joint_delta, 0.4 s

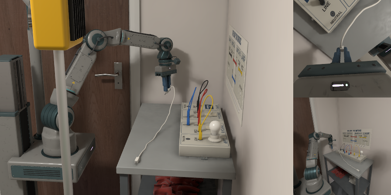R joints -60 32 -34 74 12 76 68, 522 338 977, 8 -7 -99, -65 -76 0, 11. Torso joints 381. Base. Camera 595 -1491 1482, -9 95 -29, 100 10 0

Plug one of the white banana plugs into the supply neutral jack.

R470483482539390396416489 B500500500
